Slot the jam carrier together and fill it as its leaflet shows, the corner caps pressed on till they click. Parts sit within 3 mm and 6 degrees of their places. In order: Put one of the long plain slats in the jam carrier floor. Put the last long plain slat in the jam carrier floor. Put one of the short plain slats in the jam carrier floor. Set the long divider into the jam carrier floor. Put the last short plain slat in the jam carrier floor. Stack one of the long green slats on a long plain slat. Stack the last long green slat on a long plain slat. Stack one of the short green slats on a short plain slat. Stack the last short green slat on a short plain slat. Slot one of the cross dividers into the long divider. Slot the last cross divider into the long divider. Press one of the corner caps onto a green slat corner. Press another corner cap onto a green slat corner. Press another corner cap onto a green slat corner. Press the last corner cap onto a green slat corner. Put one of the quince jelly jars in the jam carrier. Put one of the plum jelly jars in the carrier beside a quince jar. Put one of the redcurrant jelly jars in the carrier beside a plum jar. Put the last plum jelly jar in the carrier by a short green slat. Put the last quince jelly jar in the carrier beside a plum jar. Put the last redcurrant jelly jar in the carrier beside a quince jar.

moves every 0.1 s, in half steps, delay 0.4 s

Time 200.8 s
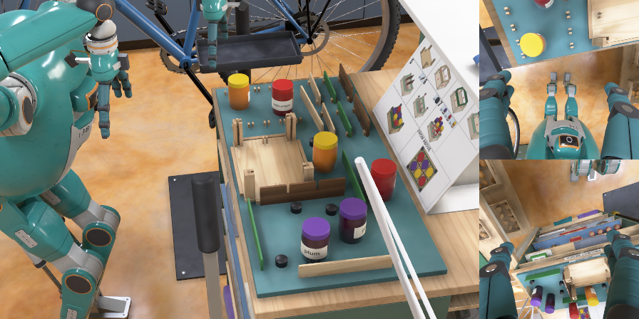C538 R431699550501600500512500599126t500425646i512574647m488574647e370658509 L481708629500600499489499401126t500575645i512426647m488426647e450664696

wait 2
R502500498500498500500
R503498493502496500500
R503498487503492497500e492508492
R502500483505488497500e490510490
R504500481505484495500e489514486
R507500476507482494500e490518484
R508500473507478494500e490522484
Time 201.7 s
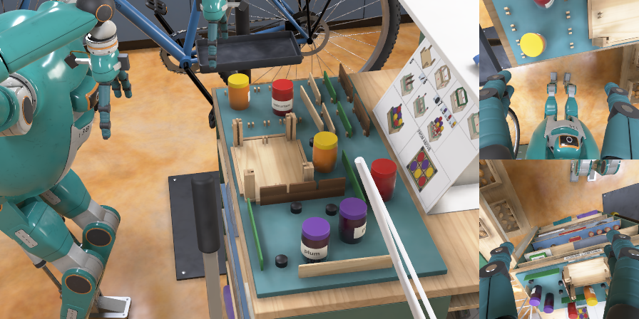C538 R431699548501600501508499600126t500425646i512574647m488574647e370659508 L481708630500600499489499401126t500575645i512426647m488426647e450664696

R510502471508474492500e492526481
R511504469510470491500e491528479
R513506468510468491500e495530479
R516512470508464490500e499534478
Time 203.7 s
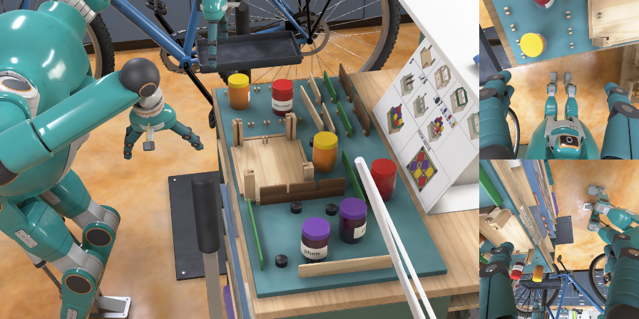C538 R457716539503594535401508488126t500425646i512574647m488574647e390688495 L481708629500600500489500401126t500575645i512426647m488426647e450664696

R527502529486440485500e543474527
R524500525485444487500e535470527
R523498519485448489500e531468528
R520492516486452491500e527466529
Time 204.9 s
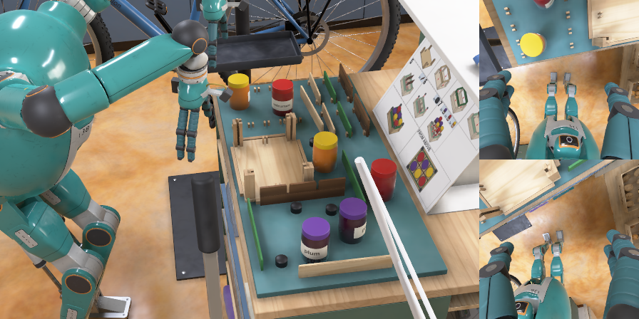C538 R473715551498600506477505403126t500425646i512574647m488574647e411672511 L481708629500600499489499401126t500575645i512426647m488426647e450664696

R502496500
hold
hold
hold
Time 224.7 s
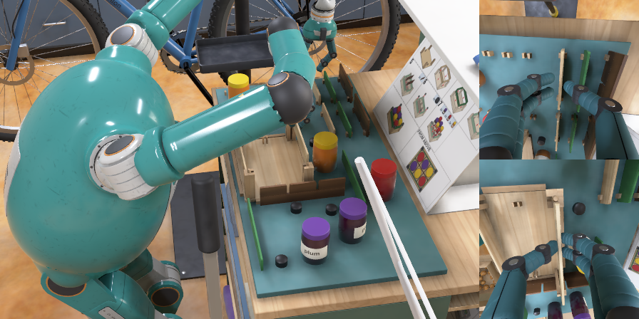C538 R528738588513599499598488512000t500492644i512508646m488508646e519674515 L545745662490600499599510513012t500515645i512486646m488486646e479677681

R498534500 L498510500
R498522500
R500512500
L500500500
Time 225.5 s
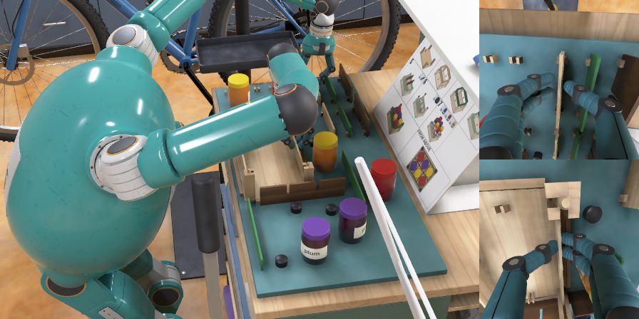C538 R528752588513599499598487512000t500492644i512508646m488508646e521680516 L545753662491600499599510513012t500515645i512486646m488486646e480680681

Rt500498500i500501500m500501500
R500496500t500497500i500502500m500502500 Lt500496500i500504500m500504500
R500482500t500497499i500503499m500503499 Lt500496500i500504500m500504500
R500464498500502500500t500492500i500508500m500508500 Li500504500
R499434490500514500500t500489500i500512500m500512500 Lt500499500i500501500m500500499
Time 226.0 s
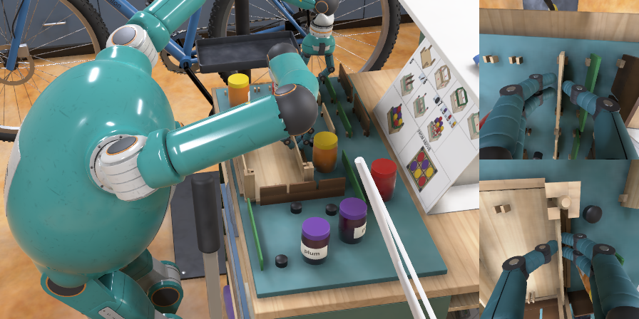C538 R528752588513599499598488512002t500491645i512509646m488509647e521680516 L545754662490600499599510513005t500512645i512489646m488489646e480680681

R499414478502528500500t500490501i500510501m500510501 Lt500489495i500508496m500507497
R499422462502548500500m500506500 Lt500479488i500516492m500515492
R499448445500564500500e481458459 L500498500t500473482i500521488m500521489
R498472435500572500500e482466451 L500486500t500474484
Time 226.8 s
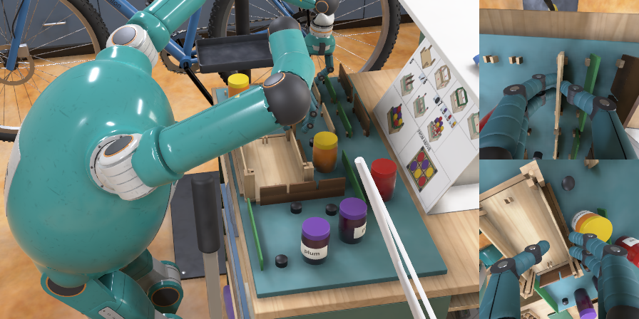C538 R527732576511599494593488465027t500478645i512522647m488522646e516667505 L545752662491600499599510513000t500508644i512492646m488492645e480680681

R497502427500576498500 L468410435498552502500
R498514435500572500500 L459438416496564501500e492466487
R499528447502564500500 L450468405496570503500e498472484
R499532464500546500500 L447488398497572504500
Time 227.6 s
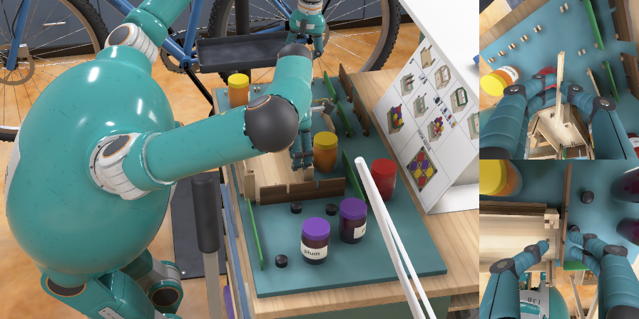C538 R526737548502600491516490402028t500477645i512522647m488522646e510666482 L532726637490599503586510450000t500508644i512492646m488492646e477667677

L453502409497568506500
L464504425499556504500
L473508444499544504500
L484516468498526502500
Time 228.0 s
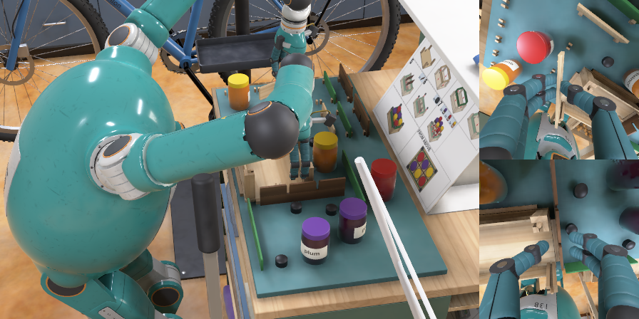C538 R526739547501600490509490401028t500477645i512522647m488522646e510666481 L521726614489599508546512412000t500508644i512492646m488492646e482665669

L492520487498512502500
L496514497
hold
hold
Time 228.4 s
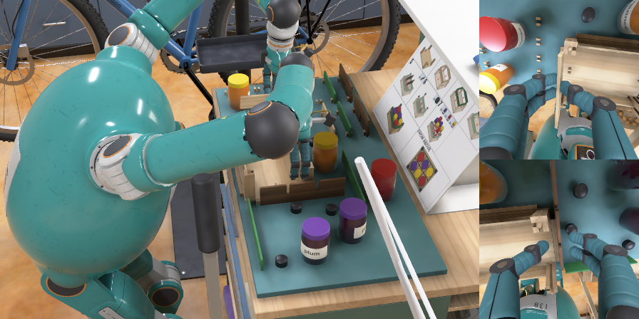C538 R526739547501600490509490401028t500477645i512522647m488522646e510666481 L515728602491599511514512402000t500508644i512492646m488492646e488664662

hold
L502506498502500500500
L502512498502500502500
L504516499501500504500
L504514501
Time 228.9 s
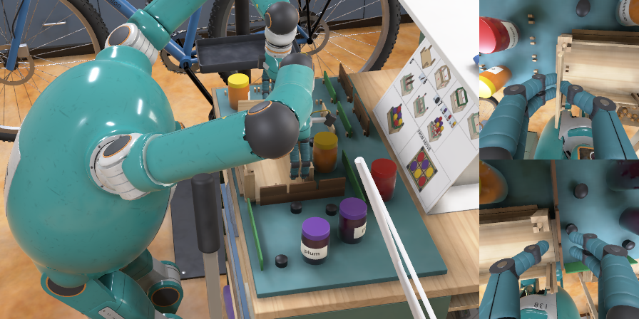C538 R526739547501600490510490401028t500477645i512522647m488522646e510666481 L514730601490599511512512401000t500508644i512492646m488492646e488665662

L502512500500500498500
L500510500501500496500
L498510500501500492500
L498508500501500490500
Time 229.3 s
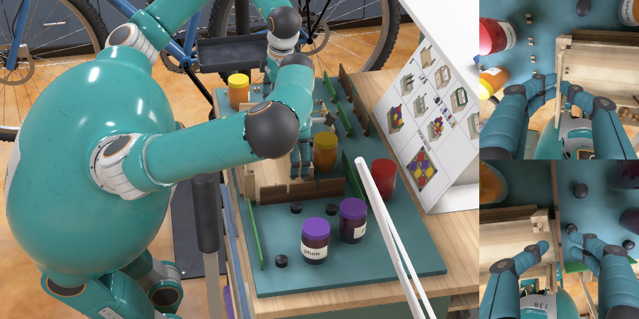C538 R526739547501600490510490401028t500477645i512522647m488522646e510666481 L515733601488599512512513402000t500508644i512492646m488492646e490666661

L498506500501500490500
L498506500501500490500e492488501
L498504500
hold
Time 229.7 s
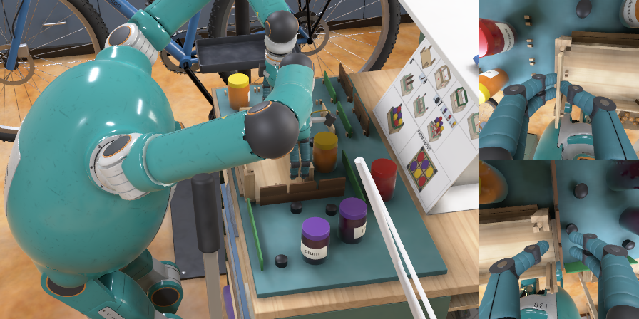C538 R526739547501600490510490401028t500477645i512522647m488522646e510666481 L515735601493599513513513402000t500508644i512492646m488492646e489666661

hold
R501516496500496500500t500505500i500495500m500496500 L500514500
R501534492500494500500 L500528500
R501544494i500495500m500496500 L500542500
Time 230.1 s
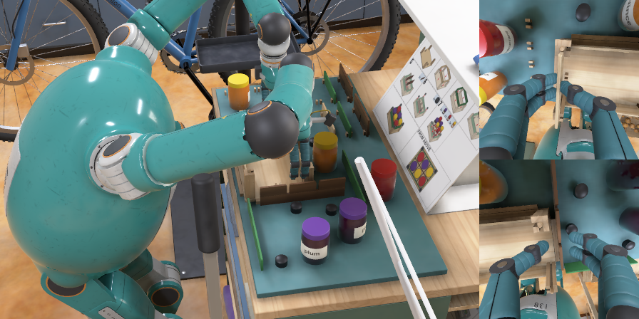C538 R526739547501600490510490401028t500477645i512522647m488522646e510666481 L514736601498599513513513402000t500508644i512492646m488492646e488665661

R500542498t500505500i500495500m500496500 L500548500
R500534500t500505500i500495500m500496500e507510505 L500550500
R500522500i500495500m500496500e503502506 L500544500
R500510500t500505500i500495500m500496500 L500534500
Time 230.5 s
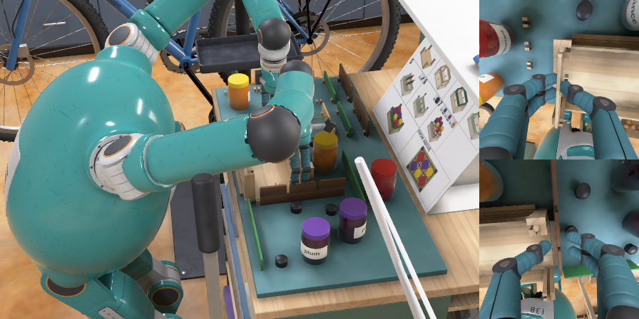C538 R526743546501600490512490401020t500481645i512518647m488519646e511668480 L514740601498599513513514402000t500508644i512492646m488492646e489666661

Rt500505500i500495500m500496500 L500524500
R500500500t500505500i500494500m500496500 L500512500
Rt500505500i500494500m500495500
Rt500499500i500499499m500495500
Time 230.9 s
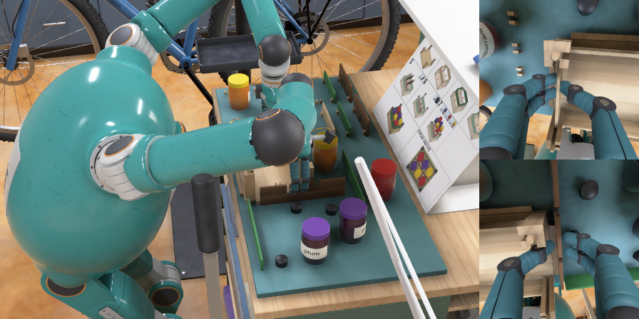C538 R526750546501600490512490401010t500486645i512512647m488514646e513670481 L514751601498599513513514402000t500508644i512492646m488492646e493671661

Rt500499500m500495500
R500498500t500502499i500497499m500499500 Lt500481490i500517492m500516492
R500486500t500514494i500489496m500494497 L500500500t500493497i500506498m500506498
R502466498t500524488i500481492m500486493 Lt500501500i500499500m500499500
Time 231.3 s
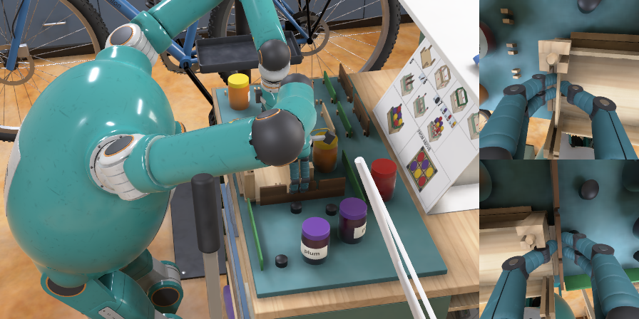C538 R526750546502600490512490401002t500490646i512509648m488510647e513670481 L514752601498599513513513402000t500508644i512492646m488492646e493672661

R510434485t500530482i500476488m500479489 L500498500t500502500i500498500m500498500
R521408466t500528483m500479489 L500496500t500503500i500497500m500497500
R536398440498500500500i500476487 L500482500i500497500m500497500
R550408414e459484446 L502464500500498500500
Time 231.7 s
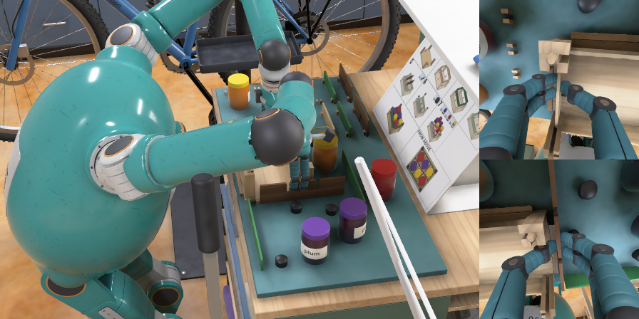C538 R526746546502600490512490401000t500491645i512507647m488509646e512669480 L514752601498599513513513402001t500509645i512491646m488491646e493672661

R558436399e461498442 L511436506500486500500t500502500i500498500m500498500
R560464393496498499500e469510447 L522416513500472500500t500502500i500498500m500498500
R558486397e476518454 L535424523500454500500t500503500i500498500
R553496406e481518463 L548446533498438498500
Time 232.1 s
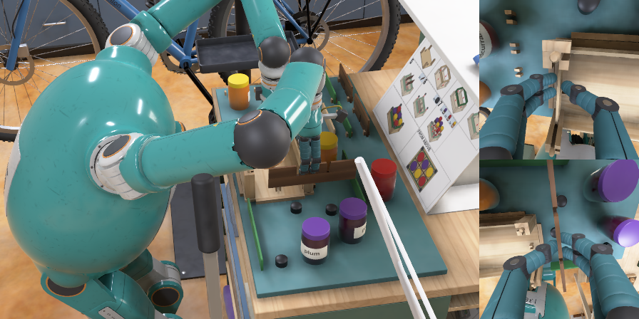C538 R532728536502600490512490401000t500492645i512507647m488508646e506666474 L514749601498599513513513402006t500512645i512489646m488488646e493671661

R539500431 L557474540498430498500
R526500459 L565492543500424500500e498498502
R512500483 L565500543500424500500
L565500543500424498500m500499500
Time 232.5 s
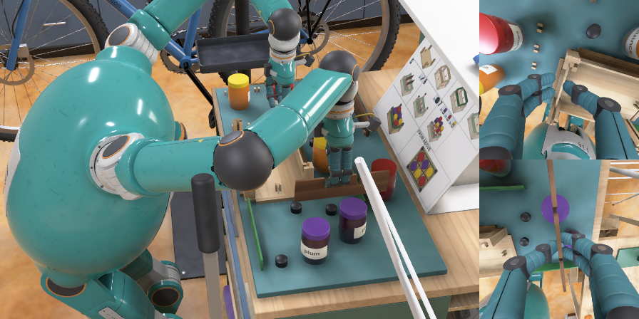C538 R545721513502599489513489401000t500492645i512507647m488508646e499667462 L520733605495599511539513409010t500514645i512486646m488486646e488666663

R500502500498500500500 L565508545501424496500
L565514545501426496500
L557534540500430498500
L546550532500438498500
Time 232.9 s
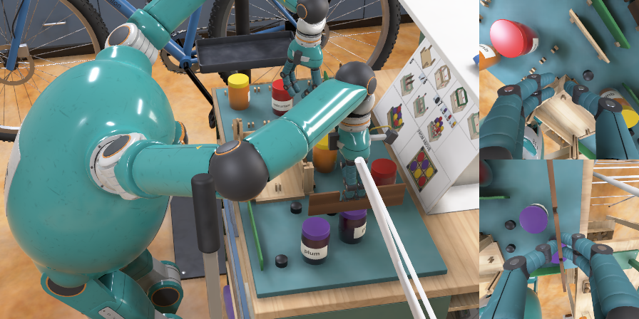C538 R550721505502599489513489401000t500492645i512507647m488508646e497669458 L535731615490599505586512450012t500515645i512486646m488486646e488666663

L531546522500456498500
L519530513500474498500
L509516505500486498500e503500496
hold
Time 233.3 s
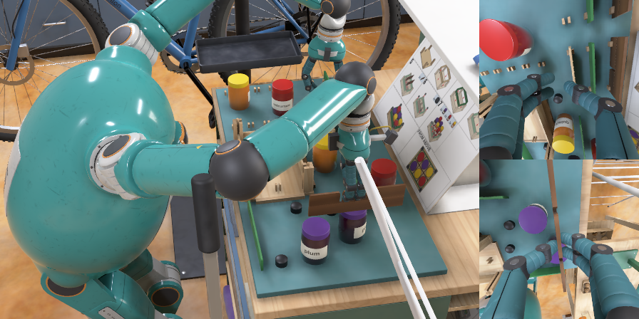C538 R550721505502599488513488402000t500492645i512507647m488508646e497669458 L547736623489599500599511495012t500515645i512486646m488485646e490670663

hold
R500500500
L500502500
L498516500
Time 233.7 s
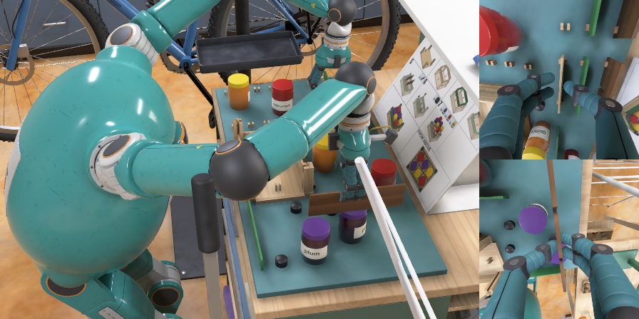C538 R550721505502599488513488402000t500492645i512507647m488508646e497669458 L551742625490600498599510514012t500515645i512486646m488485646e492672663

L496532499502502500500
L498542500
Rt500526484i500475486 L498544500
L498534500
L500522500
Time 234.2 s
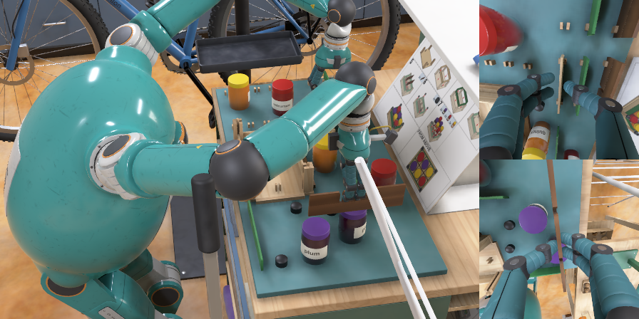C538 R549721505502599488513488402000t500492645i512507647m488508646e497669458 L550744625491600498599510513012t500515645i512486646m488485646e492673663

L500512500
hold
hold
hold
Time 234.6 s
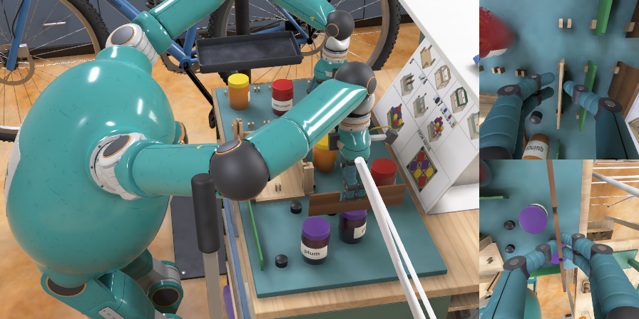C538 R550721505502599488513488402000t500492645i512507647m488508646e497669458 L550753625490600499599510513012t500515645i512486646m488485646e494677663

Lt500497500i500505500m500504500
hold
Lm500504500
Lt500497501i500505500m500504500
Lt500497501i500505500m500504500
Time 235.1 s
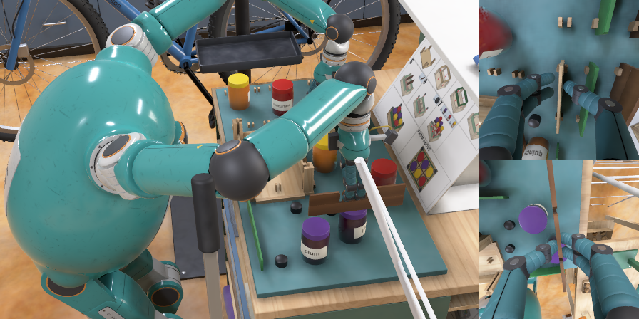C538 R550721505502599488513488402000t500492645i512507647m488508646e497669458 L550754625490600499599510513011t500515645i512486646m488486646e494677663

Lt500496500i500505500m500504500
Lt500501500i500500499m500504500
Lt500498499i500502499m500501500
Lt500487494i500510495m500508496
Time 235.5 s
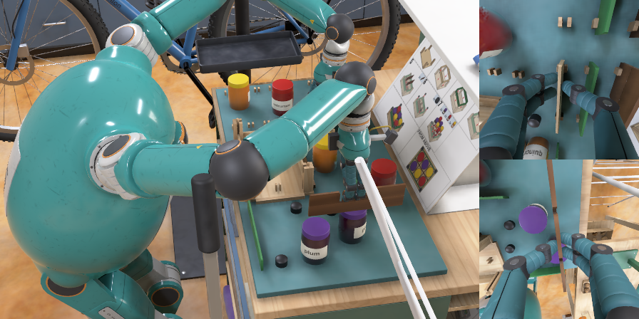C538 R550721505502599488513488402000t500492645i512507647m488508646e497669458 L550753625490600499599510513003t500512646i512492647m488491646e494677663

Lt500476488i500518492m500515492
Lt500471482i500523488m500521488
Lt500472483m500520489
hold
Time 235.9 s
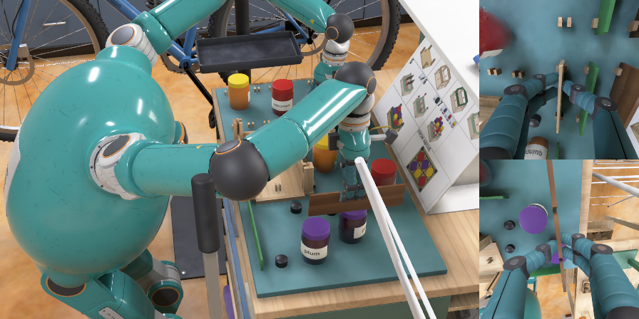C538 R550721505502599488513488402000t500492645i512507647m488508646e497669458 L550753625490600499599510513001t500511646i512492647m488493647e494677663

hold
L500490500t500474484
L500476500
L497452492500504500500
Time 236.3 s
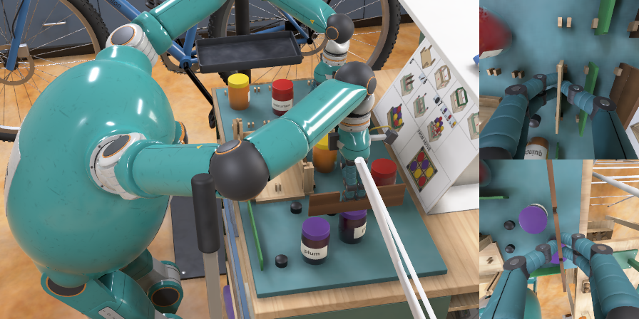C538 R550721505502599488513488402000t500492645i512507647m488508646e497669458 L550754625491600499599510513000t500509645i512493646m488493646e494677663

L492422481500512500500
L487406460498528502500
L478406435498544502500e497458465
L470426409498558502500e504464454
Rt500525485i500474485 L460454388497568504500e514476443
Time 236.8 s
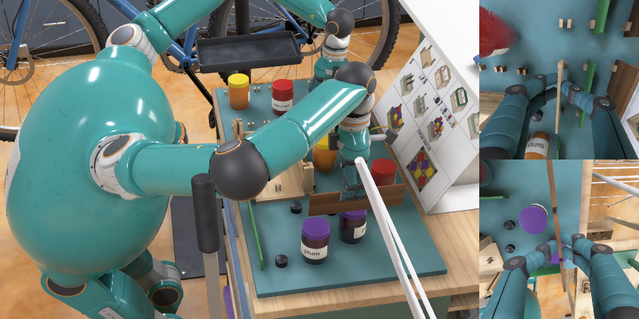C538 R550721505502599488513488402000t500492645i512507647m488508646e497669458 L550746624490600499599510510000t500509645i512493646m488493646e493673663

L457480379497570504500e521488436
L456492375496572503500e523494430
L456498375496572503500
L456500375497572504500
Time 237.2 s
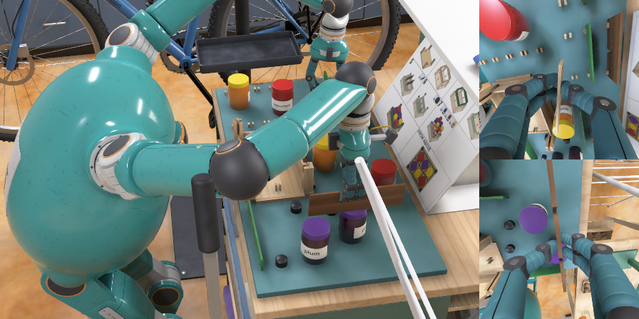C538 R549721505502599488513488402000t500492645i512507647m488508646e497669458 L545729611490600500598510480000t500509645i512493646m488493646e493666656

L456502377497570504500
L459502384497570504500
L463504398499564504500
L472506422499550504500
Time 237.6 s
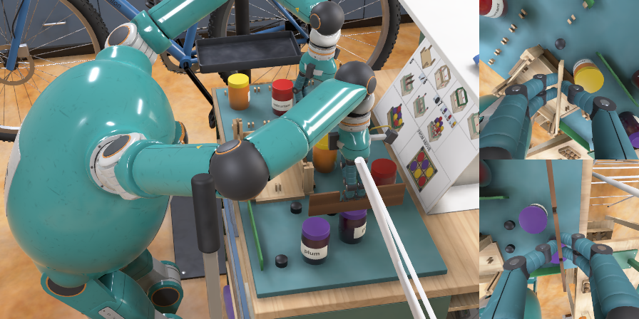C538 R550721505502599488513488402000t500492645i512507647m488508646e497669458 L534726581489599505568511428000t500509645i512493646m488493646e499665636

L482512449498534502500
L491520475498520500500
L495518489500508500500e499502490
hold
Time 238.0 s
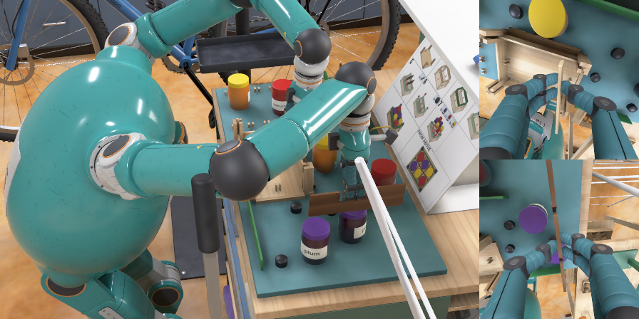C538 R550721505502599488513488402000t500492645i512507647m488508646e497669458 L526727557490599510525513404000t500509645i512493646m488493646e501668617

hold
hold
hold
L502508502498500502500
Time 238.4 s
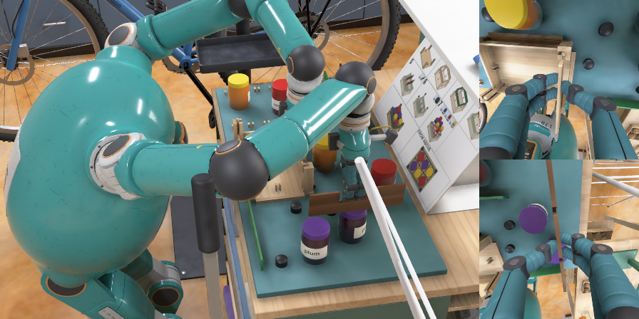C538 R550721505502599488513488402000t500492645i512507647m488508646e497669458 L524730552491599511512512401000t500509645i512493646m488493646e501669614

L502514502496500501500
L502516502496500501500
L502514500498500502500m500521488
L502512500500500500500
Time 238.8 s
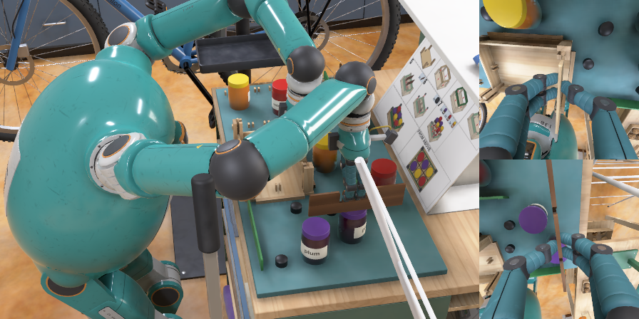C538 R549721505502599488513488402000t500492645i512507647m488508646e497669458 L524731552490599511512512401000t500509645i512493646m488493646e502669615

L502508500501500496500
L498506500501500492500
L498506500502500488500
L498506500502500488500
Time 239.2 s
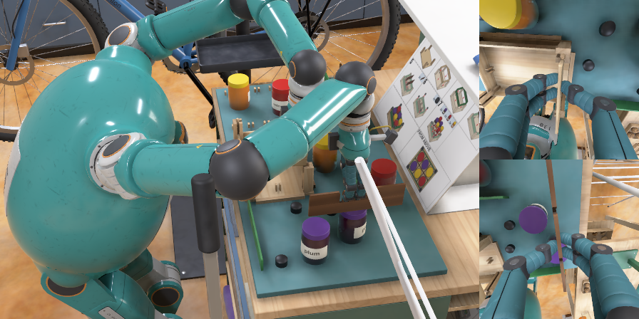C538 R550721505502599488513488402000t500492645i512507647m488508646e497669458 L525734552490599509512510401000t500509645i512493646m488493646e503671616

L498506500501500490500
L498504500
hold
Rt500525486i500474484
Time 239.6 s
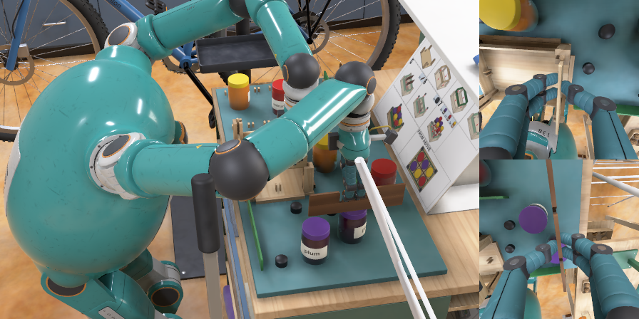C538 R549721505502599488513488402000t500492645i512507647m488508646e497669458 L524735552497599510513510401000t500509645i512493646m488493646e502669616

hold
L500502500
L500514500
L500528500
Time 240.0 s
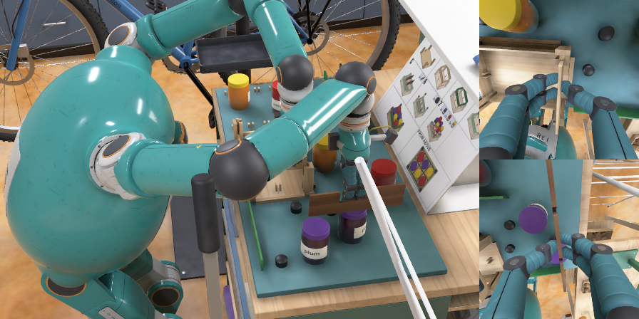C538 R550721505502599488513488402000t500492645i512507647m488508646e497669458 L524735552499599510513510401000t500509645i512493646m488493646e502669616

L500542500
L500548500
L502550500
L502546500
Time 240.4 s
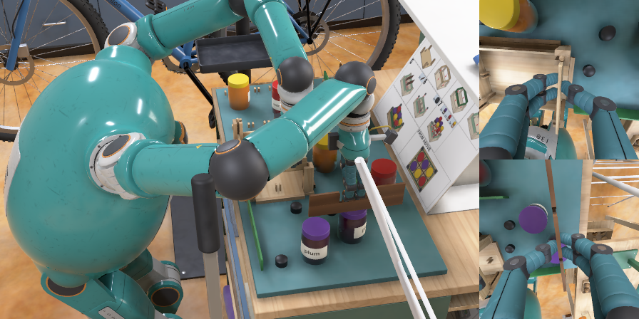C538 R549721505502599488513488402000t500492645i512507646m488508646e497669458 L524738552499599510513510401000t500509645i512493646m488493646e502670616

L500534500
L500522500
L500512500
hold
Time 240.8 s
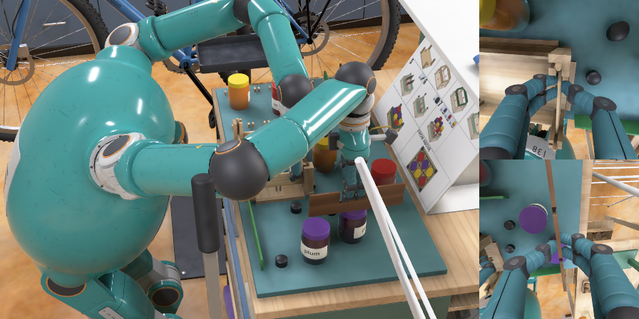C538 R549721505502599488513488402000t500492645i512507646m488508646e497669458 L524749552499599510513510401000t500509645i512493646m488493646e504676616

hold
Lt500486494i500512495m500511495
L500500500t500500501i500501500m500501500
Lt500502500i500499500m500499500
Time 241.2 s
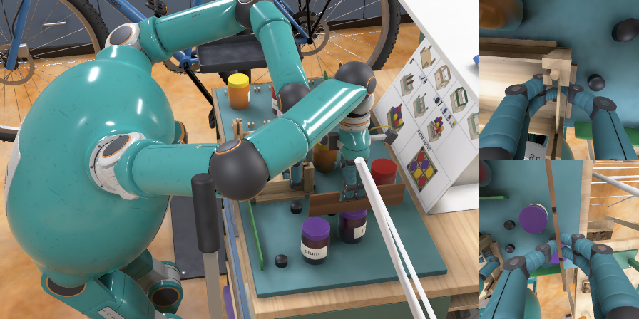C538 R549721505502599488513488402000t500492645i512507646m488508646e497669458 L524752552499599510513510401000t500509645i512493646m488493646e505677616

L500496500t500502500i500497500m500497500
L500484500t500503499i500496499m500497499
L498466498500496500500t500508500i500490500m500491500
L495442491500484500500t500512500i500488500m500488500e485466492
L488428482500470500500t500509500e480458483
L478442471500452500500e479464475
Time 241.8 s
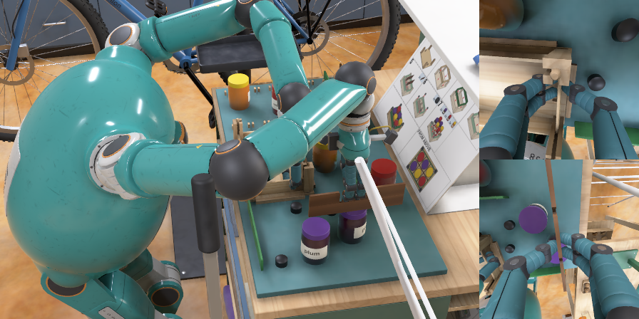C538 R550721505502599488513488402000t500492645i512507646m488508646e497669458 L524751552499599510513510401004t500512646i512491647m488491646e505676616

L469466460500436500500
L464488453500428500500
L462494449500426500500
L460500448500426500500
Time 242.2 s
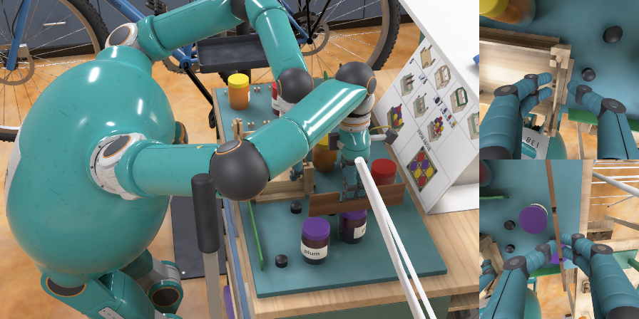C538 R550721505502599488513488402000t500492645i512507646m488508646e497669458 L522738549498600510529510405025t500522645i512480647m488480646e501669613

L460500448500424500500
L460500448498424500500
L462504451498424500500e474478466
L465516457500430500500
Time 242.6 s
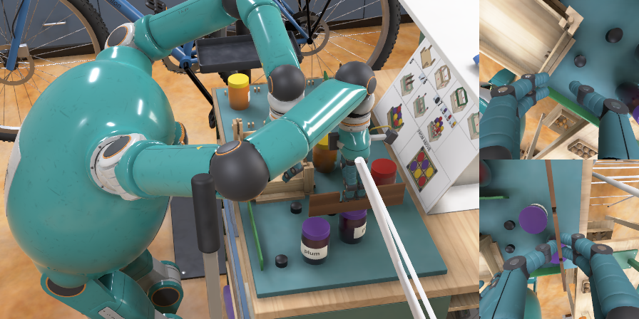C538 R550721505502599488513488402000t500492645i512507646m488508646e497669458 L515736540493599507569510428027t500523645i512478647m488479646e498666606

L471528462500438500500
L481532475500456500500
L488526486498472500500
L495516493498486500500
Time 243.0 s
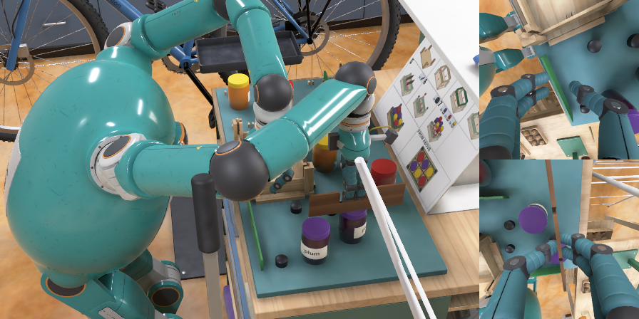C538 R550721505502599488513488402000t500492645i512507646m488508646e497669458 L505736527491600501598510484027t500523645i512478647m488478646e492662596

hold
hold
hold
L500516500500502502500t500496500i500505500m500504500
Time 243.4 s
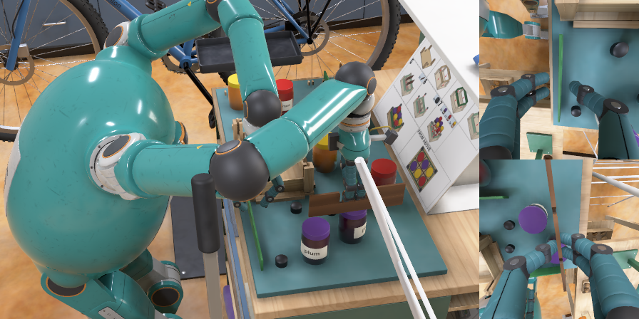C538 R550721505502599488513488402000t500492645i512507646m488508646e497669458 L502742522490600498599510513027t500523645i512478647m488478646e491662592

L500534500
L500544500t500496500i500505500
L500542500t500496500i500505500m500504500
L500534500t500496500i500505500m500504500
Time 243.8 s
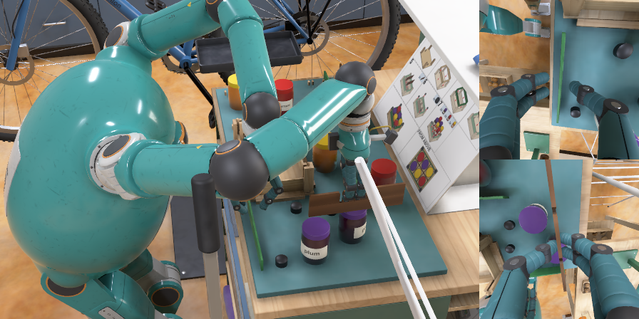C538 R549721505502599488513488402000t500492645i512507646m488508646e497669458 L501744522490599498599510513026t500522645i512479647m488479646e491663592

L500522500t500496500i500505500
L500510500t500496500i500505500m500504500
Lt500496500i500505500m500504500
Rt500524486i500473483m500479488 Lt500496501i500505500
